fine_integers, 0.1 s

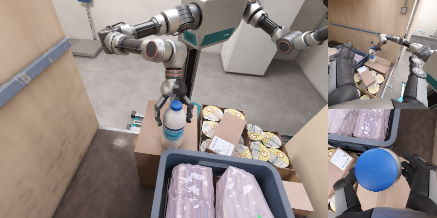R 487 -598 1038, 50 -28 -82, -48 -88 0, 91, tips 0 -55 145, 23 53 147, 0 53 147, -23 53 147. L 534 -70 1368, -30 -95 -7, -96 30 1, 126, tips 0 76 145, 23 -74 147, 0 -74 147, -23 -74 147. Base. Camera 785 -865 1502, -56 41 -72, 56 83 4
48702,-59790,103780,27699,-7068,8729,9066,0,-5535,14505,2303,5302,14667,0,5301,14667,-2303,5301,14667,53428,-7023,136760,10317,-13899,9529,12610,0,7575,14485,2303,-7410,14652,0,-7410,14652,-2303,-7410,14652,0,0,0

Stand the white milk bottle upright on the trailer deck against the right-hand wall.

48631,-59754,103808,27695,-7068,8752,8553,0,-5135,14505,2303,5002,14667,0,5001,14667,-2303,5001,14667,53370,-7012,136748,10315,-13901,9532,12610,0,7575,14485,2303,-7410,14652,0,-7410,14652,-2303,-7410,14652,6,6,-1
